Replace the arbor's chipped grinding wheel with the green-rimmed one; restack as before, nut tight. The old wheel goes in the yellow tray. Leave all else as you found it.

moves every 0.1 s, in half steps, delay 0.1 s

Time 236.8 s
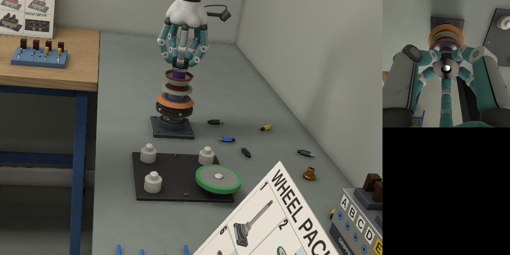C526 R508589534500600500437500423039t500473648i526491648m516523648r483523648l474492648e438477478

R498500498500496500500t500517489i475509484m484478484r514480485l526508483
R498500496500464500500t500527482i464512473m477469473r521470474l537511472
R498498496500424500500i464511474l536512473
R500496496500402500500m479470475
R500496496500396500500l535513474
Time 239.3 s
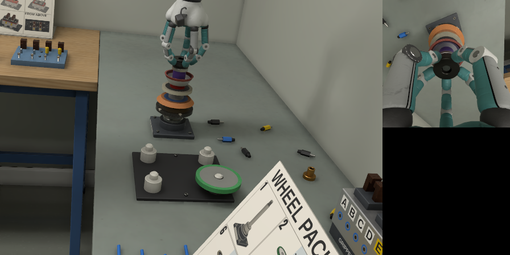C526 R508590533500600500441500581036t500474646i525492646m516521646r485522645l476492646e438477479

R498496498500396500500
R498496498500396500500
R498496498502394500500
R498496496502394500500t500513494i480504490m488483490r512485491l519507490
R498496496500396500500t500499500i499500500m499500500r500499500l501500500
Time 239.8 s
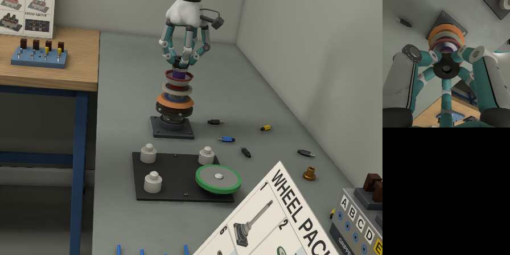C526 R508590534500600500400500494037t500474646i525492646m516521646r485522646l476492646e438477478

R498496498500416500500i501500500m500501500r500501500l499500500
R500498498500458500500
R500498496t500500499m500500499r500500499l500501499
Ri500499499r500500499l500500499
R498498496500520500500t500496500i504498500m503503500r498504500l496499500
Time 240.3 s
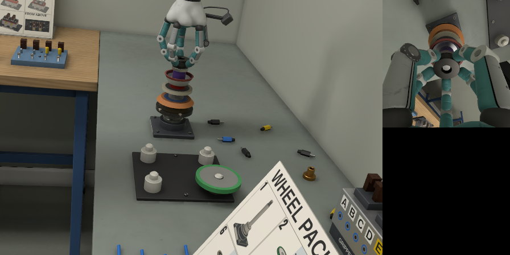C526 R508589534500600500410500457042t500471646i528492647m517523646r483524646l473491647e438477479

R498498498500560500500t500492500i507497500m505506500r496507500l491498500
R500498498500592500500t500492501r496506501
R500498496500604500500t500496501m502503500r498502501l495499500
R500498496500604500500i501499500l499500500
R498498498500604498500t500501500
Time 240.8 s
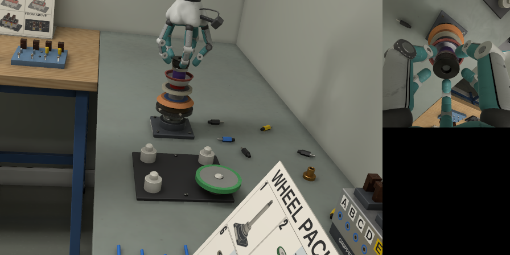C526 R508589533500600499406500535056t500463647i534489646m521529646r479529647l465489646e438477479

R498498498500604498500
R498498498502604500500
R500498496502604500500
R500498496500604500500
R500496498500604500500
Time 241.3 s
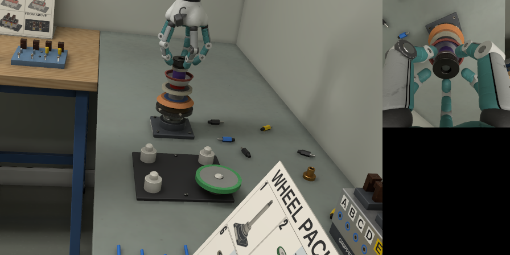C526 R508590533500600500478500598055t500464647i534489646m521529646r479529647l466489646e438477478

R500498498500604500500
R498498496500604500500
R498498496500604500500
R500498498502604500500
R500498498502604500500
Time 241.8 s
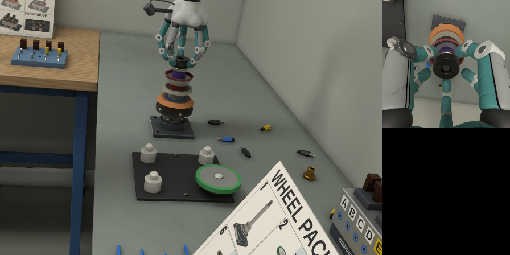C526 R508589534500600500570500571055t500464647i534489646m521529646r479529647l466489646e438477478

R498498496500604500500
R498498496500604500500
R500498498500604500500
R500498498500604500500
R498498496500604500500
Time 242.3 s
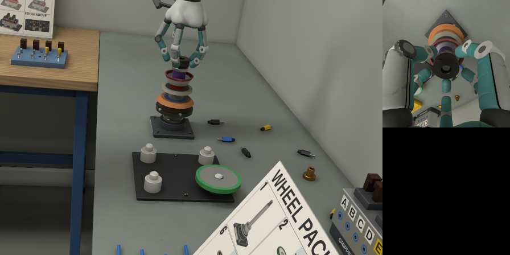C526 R508590534500600500599500490055t500464647i534489646m521529646r479529647l466489646e438477479

R498498496502604500500
R500496498502604500500
R500496498500604500500
R500498496500604500500
R498500496500604500500
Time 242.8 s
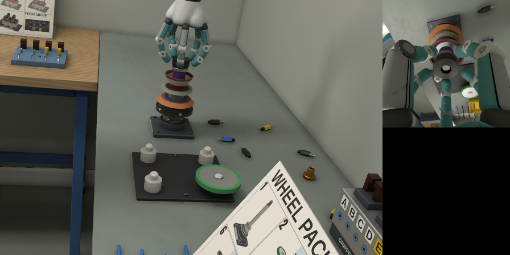C526 R508589534500600500537500407055t500464647i534489646m521529646r479529647l466489646e438477478

R498498498500604500500
R498498498500604500500t500502500i498501500m499499500r501498500l502500500
R500498498500604500500t500505500i495502500m497496500r503495500l505501500
R500498496500596500500t500508500i492503500m495494500r505493500l508502500
R498498496500560500500t500510500i490503500m494492500r506491500l510503500
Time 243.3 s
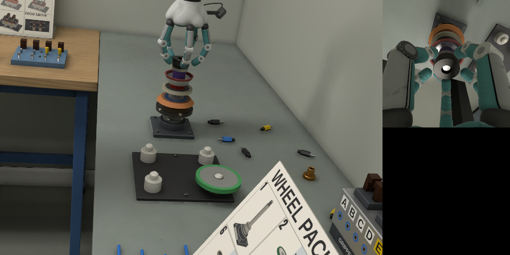C526 R508590534500600500444500417046t500469647i530490647m519526646r482525647l470490647e438477478

Rt500511500i489503500m493491500r506491500l511504500
Rt500504498i494502498m497496498r504494497l505502498
Rt500515491i480507488m488484489r513482487l519506489
R500500498500492500500t500525484i468511477m481473478r521471476l531510478
R500496498500456500500t500527483i465512474m479471475r522469473l534511475
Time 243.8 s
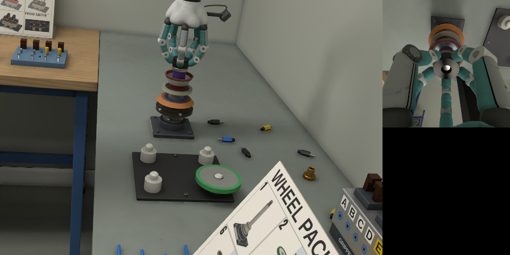C526 R508590534500600500438500421037t500474646i526493646m515522646r484521647l476492646e438477478

R500496498500418498500i465510475l533511476
R500494496500400498500r523470474
R500494496500396500500t500525485
R500494498500396500500l532512477
R500494498502396500500
